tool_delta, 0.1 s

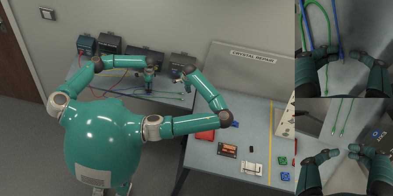R 301 1507 1033, 6 96 28, -34 -24 91, 18, tips 0 -18 130, 12 17 130, -12 17 130. L 99 1652 1117, 0 100 -1, -4 1 100, 22, tips 0 20 129, 12 -19 130, -12 -19 130. Base. Camera 1650, 5 85 53, 100 -6 0

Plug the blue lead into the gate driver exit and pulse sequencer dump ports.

R500500500500500500499t500500500i500500500m500501500 L501501502500500500501t500500500i500500500m500500500 B500500500
